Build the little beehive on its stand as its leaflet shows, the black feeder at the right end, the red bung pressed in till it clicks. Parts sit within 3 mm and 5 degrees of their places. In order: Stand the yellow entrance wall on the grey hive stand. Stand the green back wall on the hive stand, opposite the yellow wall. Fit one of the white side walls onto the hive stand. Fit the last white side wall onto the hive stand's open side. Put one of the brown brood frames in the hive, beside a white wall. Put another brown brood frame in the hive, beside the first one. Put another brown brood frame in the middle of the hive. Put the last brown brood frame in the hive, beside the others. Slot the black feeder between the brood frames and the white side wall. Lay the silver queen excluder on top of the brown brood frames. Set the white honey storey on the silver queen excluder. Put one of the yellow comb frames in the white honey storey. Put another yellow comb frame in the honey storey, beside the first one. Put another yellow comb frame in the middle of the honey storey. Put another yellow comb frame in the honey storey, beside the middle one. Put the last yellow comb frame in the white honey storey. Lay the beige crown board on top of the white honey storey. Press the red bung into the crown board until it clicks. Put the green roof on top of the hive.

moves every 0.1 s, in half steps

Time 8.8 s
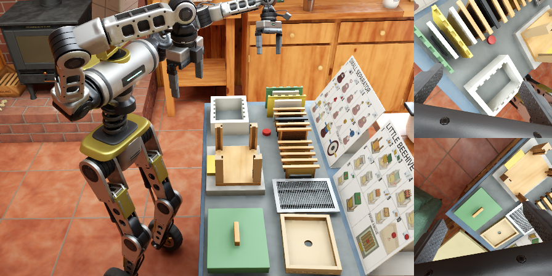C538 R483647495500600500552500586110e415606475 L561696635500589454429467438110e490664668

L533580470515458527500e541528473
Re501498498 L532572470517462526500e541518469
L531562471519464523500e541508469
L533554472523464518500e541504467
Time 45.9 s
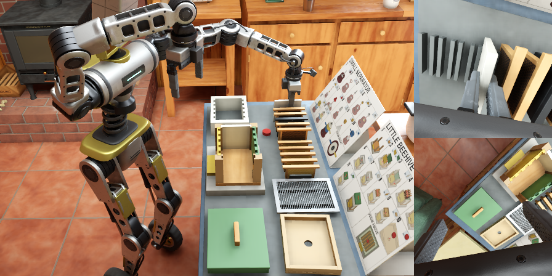C538 R483647495500600500552500586110e415606474 L583744614500600500499500400011e517669637

L500460500
L500432500
L500410500
L498398495
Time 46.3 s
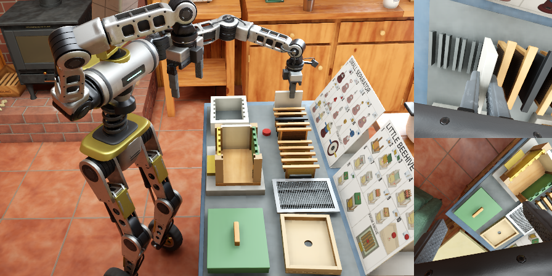C538 R483647495500600500552500586110e415606474 L583730614500600500499500400011e516664639

L491398486
L480406468
L471418449
L461440431e497474497
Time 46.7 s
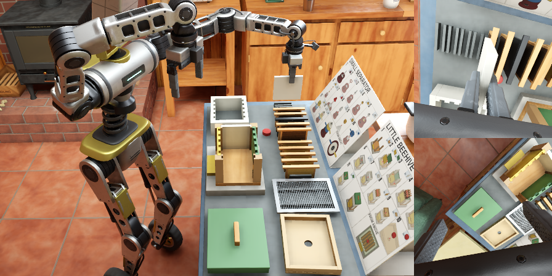C538 R483647495500600500552500586110e415606474 L580712609500600500499500400011e515657641

L454462417e502476490
L448478410
L447486407
L447488407
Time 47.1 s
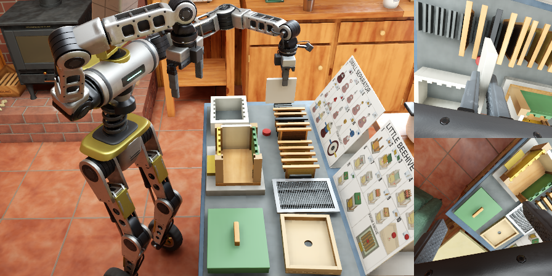C538 R483647495500600500552500586110e415606474 L570704592500600500499500400011e515653638

L447488407
L448488408
L448490408e515482452
L447490407e512478449
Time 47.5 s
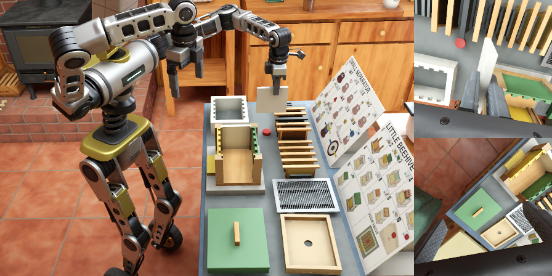C538 R483647495500600500552500586110e415606474 L557702569500600500499500400011e518650630

L447488407
L447488407
L448488408
L448488408
